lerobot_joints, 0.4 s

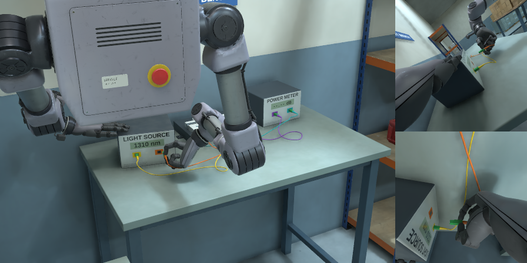R joints -5 12 101 57 -78 126, 440 -169 69, 50 86 -10, -25 3 -97, 0, tips 15 35 108, 21 54 110, 5 45 63, -12 43 57, -28 40 51. L joints 39 -7 45 56 -80 -93, 571 9 75, 3 -40 -91, -3 91 -40, 30, tips 56 -104 74, 30 -143 96, 5 -154 102, -20 -145 97, -44 -122 85. Torso joints 606. Base. Camera -971 153 789, 87 -28 -40, -32 -95 -3
{"right_j1.pos": -5.3, "right_j2.pos": 11.7, "right_j3.pos": 100.7, "right_j4.pos": 57.0, "right_j5.pos": -77.7, "right_j6.pos": 126.4, "right_grip.pos": 0, "right_thumb_x.pos": 14.7, "right_thumb_y.pos": 35.1, "right_thumb_z.pos": 108.3, "right_index_x.pos": 21.5, "right_index_y.pos": 54.0, "right_index_z.pos": 110.0, "right_middle_x.pos": 5.0, "right_middle_y.pos": 44.8, "right_middle_z.pos": 63.1, "right_ring_x.pos": -11.8, "right_ring_y.pos": 42.8, "right_ring_z.pos": 56.5, "right_little_x.pos": -27.7, "right_little_y.pos": 40.1, "right_little_z.pos": 51.2, "left_j1.pos": 38.7, "left_j2.pos": -6.8, "left_j3.pos": 44.6, "left_j4.pos": 56.1, "left_j5.pos": -80.3, "left_j6.pos": -93.2, "left_grip.pos": 31, "left_thumb_x.pos": 56.0, "left_thumb_y.pos": -104.1, "left_thumb_z.pos": 73.9, "left_index_x.pos": 30.3, "left_index_y.pos": -143.5, "left_index_z.pos": 96.4, "left_middle_x.pos": 5.0, "left_middle_y.pos": -154.0, "left_middle_z.pos": 101.5, "left_ring_x.pos": -20.2, "left_ring_y.pos": -145.4, "left_ring_z.pos": 97.3, "left_little_x.pos": -44.3, "left_little_y.pos": -122.4, "left_little_z.pos": 85.2, "t1.pos": 605.8, "forward.pos": 0.0, "left.pos": 0.0, "turn_left.pos": 0.0}

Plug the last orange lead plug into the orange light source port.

{"right_j1.pos": -3.0, "right_j2.pos": 9.0, "right_j3.pos": 96.5, "right_j4.pos": 55.2, "right_j5.pos": -77.8, "right_j6.pos": 128.0, "right_grip.pos": 0, "right_thumb_x.pos": 16.7, "right_thumb_y.pos": 40.1, "right_thumb_z.pos": 106.3, "right_index_x.pos": 21.5, "right_index_y.pos": 48.9, "right_index_z.pos": 107.0, "right_middle_x.pos": 5.0, "right_middle_y.pos": 44.3, "right_middle_z.pos": 63.1, "right_ring_x.pos": -11.6, "right_ring_y.pos": 42.6, "right_ring_z.pos": 56.0, "right_little_x.pos": -27.3, "right_little_y.pos": 39.4, "right_little_z.pos": 50.9, "left_j1.pos": 37.9, "left_j2.pos": -7.8, "left_j3.pos": 44.9, "left_j4.pos": 50.7, "left_j5.pos": -79.7, "left_j6.pos": -91.4, "left_grip.pos": 15, "left_thumb_x.pos": 55.3, "left_thumb_y.pos": -103.9, "left_thumb_z.pos": 73.7, "left_index_x.pos": 27.3, "left_index_y.pos": -128.1, "left_index_z.pos": 110.7, "left_middle_x.pos": 5.0, "left_middle_y.pos": -135.7, "left_middle_z.pos": 118.0, "left_ring_x.pos": -20.1, "left_ring_y.pos": -142.7, "left_ring_z.pos": 99.6, "left_little_x.pos": -44.3, "left_little_y.pos": -122.3, "left_little_z.pos": 85.2, "t1.pos": 605.0, "forward.pos": 0.1, "left.pos": 0.1, "turn_left.pos": 0.0}
